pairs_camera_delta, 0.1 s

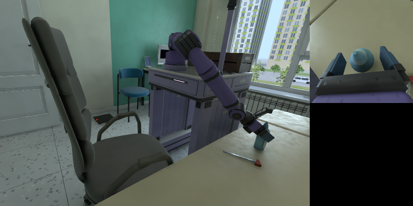R 568 158 787, 78 62 8, -15 32 -94, 90. Camera 1086, 5 -94 -33

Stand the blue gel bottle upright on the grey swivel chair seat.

position x=+0 y=+0 z=+0 grip=-40
